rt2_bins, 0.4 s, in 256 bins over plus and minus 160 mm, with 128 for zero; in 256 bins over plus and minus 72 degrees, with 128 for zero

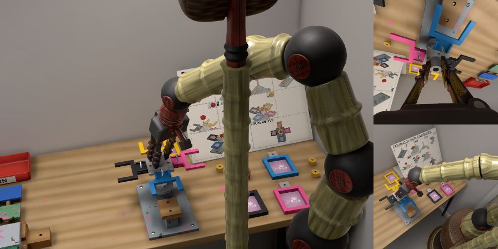R 442 321 161, 37 20 -91, -48 88 0, 29. Camera -799 341 1059, 84 -7 -54, -11 -99 -5

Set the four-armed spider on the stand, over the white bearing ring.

0 128 128 121 128 128 128 216
